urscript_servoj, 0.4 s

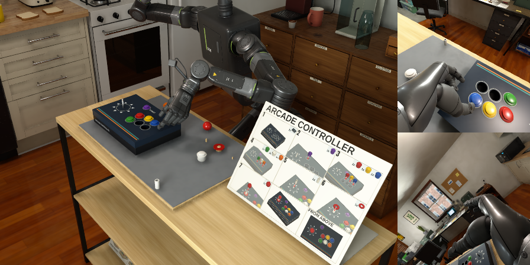R joints 94 52 -25 133 -116 70 -53, 396 -114 468, 34 94 -3, 93 -33 16, 96, tips 15 -12 123, 21 106 124, 4 106 125, -13 107 122, -28 104 102. L joints 55 76 -36 120 51 -77 117, 526 378 97, 51 -41 -76, -47 -87 15, 34, tips 15 -13 125, 15 -80 126, 6 -43 74, -10 -40 66, -22 -39 60. Torso joints 199. Camera 1039 1645 909, -39 -75 -54, -89 46 0
servoj([1.6469, 0.9058, -0.4331, 2.3137, -2.0215, 1.2238, -0.9169]) # right
rq_move(0) # right
set_thumb([0.015, -0.012, 0.123]) # right
set_index([0.021, 0.106, 0.124]) # right
set_middle([0.004, 0.106, 0.125]) # right
set_ring([-0.013, 0.107, 0.122]) # right
set_little([-0.028, 0.104, 0.102]) # right
servoj([0.9641, 1.3315, -0.6291, 2.0988, 0.8820, -1.3507, 2.0336]) # left
rq_move(164) # left
set_thumb([0.015, -0.013, 0.125]) # left
set_index([0.015, -0.080, 0.126]) # left
set_middle([0.006, -0.043, 0.074]) # left
set_ring([-0.010, -0.040, 0.066]) # left
set_little([-0.022, -0.039, 0.060]) # left
set_torso([0.199])

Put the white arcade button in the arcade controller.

servoj([1.6474, 0.9055, -0.4336, 2.3137, -2.0217, 1.2246, -0.9164]) # right
servoj([0.7952, 1.7346, -0.6988, 2.1399, 0.8935, -0.9766, 2.1395]) # left
set_middle([0.006, -0.044, 0.074]) # left
set_little([-0.021, -0.039, 0.059]) # left
